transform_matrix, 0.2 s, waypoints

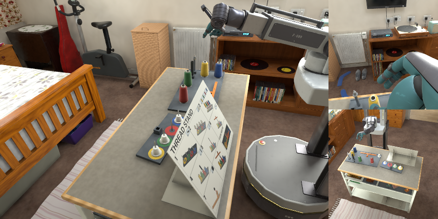R 624 27 331, 58 -29 -76, -42 -91 3, 37, tips 15 22 121, 24 74 123, 6 74 123, -8 31 78, -18 32 70. Base. Camera 415 1202 703, 32 -74 -59, -94 -34 -8
matrix: 0.702 -0.416 0.577 0.624 -0.298 -0.909 -0.292 0.027 0.646 0.033 -0.762 0.331; gripper: 0.037; thumb: 0.015 0.022 0.121; index: 0.024 0.074 0.123; middle: 0.006 0.074 0.123; ring: -0.008 0.031 0.078; little: -0.018 0.032 0.070
base: 0.000 0.000 0.000

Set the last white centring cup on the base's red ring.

matrix: 0.701 -0.415 0.580 0.616 -0.301 -0.909 -0.287 0.047 0.646 0.026 -0.763 0.311; gripper: 0.044; thumb: 0.015 0.018 0.121; index: 0.024 0.077 0.123; middle: 0.006 0.077 0.123; ring: -0.008 0.031 0.077; little: -0.018 0.032 0.071
